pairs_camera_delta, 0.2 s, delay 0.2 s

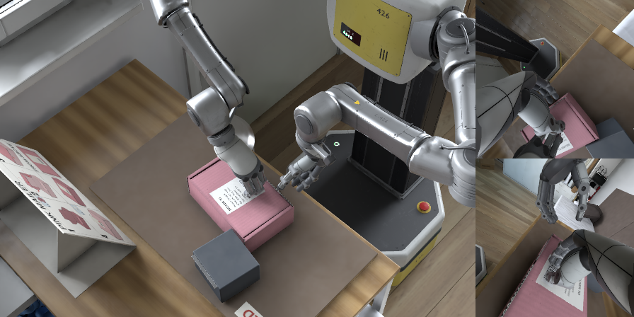R 30 55 1780, 9 54 83, 64 61 -47, 20, tips 16 32 134, 25 69 135, 7 70 136, -12 69 131. L 124 61 1690, -56 69 45, -61 3 -80, 49, tips 13 -18 134, 25 -84 136, 6 -83 136, -12 -84 131. Base. Camera 1591, -4 -57 -82

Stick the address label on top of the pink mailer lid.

R: position x=-2 y=-13 z=-13 rotation rx=+0.4 ry=+0.1 rz=-0.1 grip=+5 thumb thumb_x=-1 thumb_y=-3 thumb_z=+0 index index_x=+0 index_y=+3 index_z=+0 middle middle_x=+0 middle_y=+5 middle_z=+1 ring ring_x=+0 ring_y=+3 ring_z=+0 | L: position x=+0 y=+0 z=+0 grip=-1 thumb thumb_x=+0 thumb_y=+0 thumb_z=+0 index index_x=+0 index_y=+0 index_z=+0 middle middle_x=+0 middle_y=+0 middle_z=+0 ring ring_x=+0 ring_y=+0 ring_z=+0 | base forward=+0 left=+0 turn_left=+0.0
